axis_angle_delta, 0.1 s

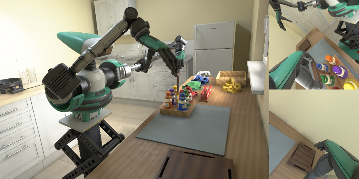R 534 -141 380, -1 0 -100, 100 0 -1, 96, tips 15 -12 123, 21 106 124, 4 106 125, -13 107 122, -28 104 102. L 450 372 263, 9 -1 -100, 1 100 -1, 51, tips 15 -1 124, 15 -90 126, 7 -45 63, -11 -43 56, -22 -42 51. Base. Camera 789 -793 509, -48 84 -27, 88 47 -8

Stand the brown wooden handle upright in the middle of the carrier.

right position: 0.0 -0.1 0.1
left position: 0.1 0.0 -3.2; rotation: -0.62 -0.72 0.32 0.5; gripper: 3.6; thumb: 0.1 -1.8 0.0; index: 0.1 1.8 0.0; ring: 0.0 0.0 0.0; little: 0.1 0.0 0.1
base: 0.0 0.0 0.0
